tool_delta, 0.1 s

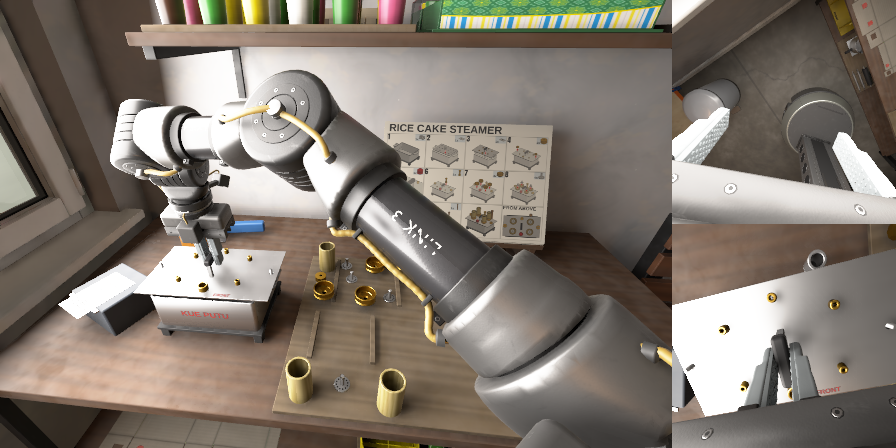R -248 386 497, 1 99 12, 100 0 -9, 14. L -501 260 -57, 0 100 0, 76 0 65, 110. Base. Head -34 32. Camera 541, 0 53 85, 100 0 0

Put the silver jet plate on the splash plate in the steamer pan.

R498500506500499500486 L500500500
